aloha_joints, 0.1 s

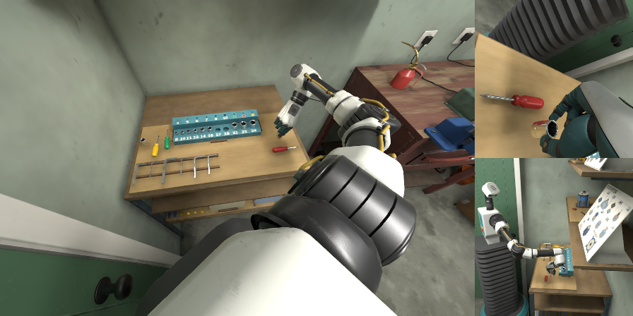R joints 4 70 70 106 -102 -136, 302 -558 89, 27 11 -96, -41 91 -1, 12, tips 15 27 124, 15 64 125, 7 44 67, -10 40 59, -21 40 53. Torso joints 447. Base. Head -43 55. Camera 42 -56 658, 42 -38 -82, -68 -73 0
[0.077, 1.216, 1.214, 1.856, -1.776, -2.381, 0.12, 0.015, 0.027, 0.124, 0.015, 0.064, 0.125, 0.007, 0.044, 0.067, -0.010, 0.040, 0.059, -0.021, 0.040, 0.053, 0.447, 0.000, 0.000, 0.000, -0.745, 0.966]

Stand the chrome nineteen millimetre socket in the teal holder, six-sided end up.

[0.149, 1.183, 1.288, 1.857, -1.733, -2.253, 0.00, 0.016, 0.038, 0.121, 0.016, 0.053, 0.122, 0.007, 0.044, 0.064, -0.010, 0.041, 0.057, -0.021, 0.041, 0.051, 0.447, 0.000, 0.000, 0.000, -0.744, 0.964]
